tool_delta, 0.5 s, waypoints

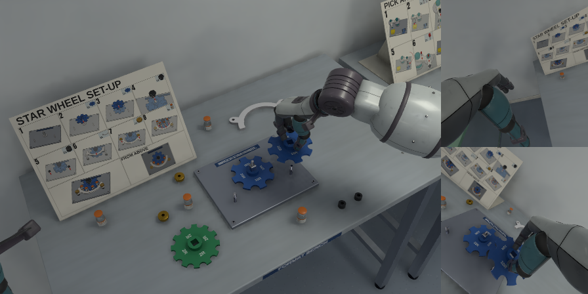R 141 830 805, 1 100 1, -63 0 78, 15, tips 21 32 153, 23 80 155, 9 55 79. L -406 631 310, -1 100 0, 75 0 -66, 119, tips 22 14 152, 30 -130 154, 6 -130 154. Camera 946, -4 72 69, 100 6 0

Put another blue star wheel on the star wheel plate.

R584538502498501473485t502516496i503484495m500500500 L500500500
